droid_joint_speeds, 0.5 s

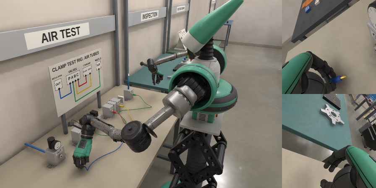R joints 88 67 -107 88 -120 94 -49, 442 -501 121, 1 -1 -100, -26 -97 1, 24, tips 15 27 124, 24 67 126, 7 66 125, -10 41 66, -22 39 59. L joints 42 50 -55 80 31 -100 124, 465 431 28, 0 -1 -100, 18 -98 1, 4, tips 15 -36 125, 24 -57 127, 7 -52 125, -10 -42 56, -22 -42 51. Torso joints 371. Base. Camera -124 1016 798, 38 -82 -44, -90 -43 1

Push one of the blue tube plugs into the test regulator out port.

[0.00, 0.00, 0.00, 0.00, 0.00, 0.00, 0.00, 0.75, 0.000, 0.000, 0.000, 0.000, 0.000, 0.000, 0.000, 0.000, 0.000, 0.000, 0.000, 0.000, 0.000, 0.000, 0.000, -0.04, -0.01, -0.01, -0.02, -0.01, 0.04, 0.02, 1.00, 0.000, 0.000, 0.000, 0.000, 0.000, 0.000, 0.000, 0.000, 0.000, 0.000, 0.000, 0.000, 0.000, 0.000, 0.000, 0.000, 0.000, 0.000, 0.000]
